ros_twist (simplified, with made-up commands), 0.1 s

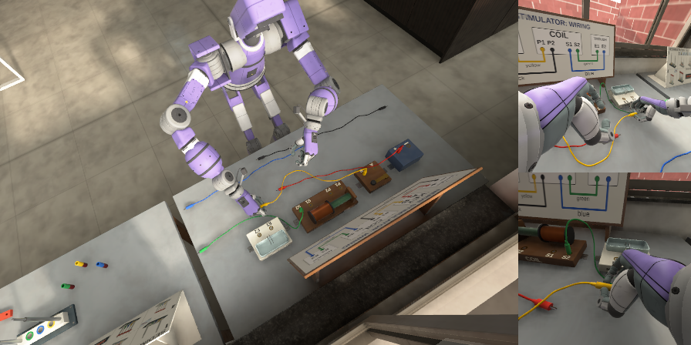R 633 -267 28, 6 51 -86, 99 -11 0, 2, tips 18 34 106, 19 58 107, 7 45 64, -10 43 57. L 578 -86 182, -8 -67 -74, -99 12 0, 14, tips 17 -27 107, 18 -67 108, 6 -44 74, -10 -40 66. Base. Camera 1053 -364 1158, -45 12 -88, 46 88 -12

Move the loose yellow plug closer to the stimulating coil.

right_twist: {linear: {x: -0.013, y: 0.033, z: -0.064}, angular: {x: 0.00, y: 0.00, z: 0.00}}
right_gripper: {position: 0.000}
right_thumb: {thumb_x: 0.000, thumb_y: 0.000, thumb_z: 0.000}
right_index: {index_x: 0.000, index_y: 0.000, index_z: 0.000}
right_middle: {middle_x: 0.000, middle_y: 0.000, middle_z: 0.000}
right_ring: {ring_x: 0.000, ring_y: 0.000, ring_z: 0.000}
left_twist: {linear: {x: 0.000, y: 0.000, z: 0.000}, angular: {x: 0.00, y: 0.00, z: 0.00}}
left_gripper: {position: 0.014}
left_thumb: {thumb_x: 0.000, thumb_y: 0.000, thumb_z: 0.000}
left_index: {index_x: 0.000, index_y: 0.000, index_z: 0.000}
left_middle: {middle_x: 0.000, middle_y: 0.000, middle_z: 0.000}
left_ring: {ring_x: 0.000, ring_y: 0.000, ring_z: 0.000}
cmd_vel: {linear: {x: 0.000, y: 0.000}, angular: {z: 0.00}}
